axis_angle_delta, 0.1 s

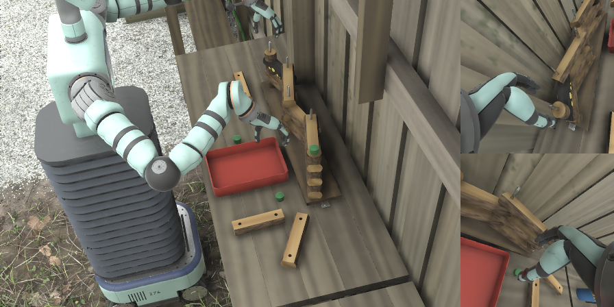R 514 -355 190, 0 0 -100, 92 -40 0, 66, tips 13 0 105, 20 79 106, 6 79 106. L 619 95 250, -1 0 -100, -82 57 1, 62, tips 13 -2 104, 20 -76 106, 5 -76 106. Base. Camera 284 -1520 1372, 6 70 -72, 97 -20 -11

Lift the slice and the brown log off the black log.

right position: 0.2 4.9 2.1; rotation: 0.34 -0.12 0.93 1.6; gripper: 6.6; thumb: 0.0 0.0 0.0; index: 0.0 0.0 0.0; middle: 0.0 0.0 0.0
left position: 1.0 -0.1 -2.5; rotation: 0.31 -0.50 -0.81 1.0; gripper: 6.2; thumb: 0.0 0.1 0.0; index: 0.0 0.0 0.0; middle: 0.0 0.0 0.0
base: 0.0 0.0 0.0
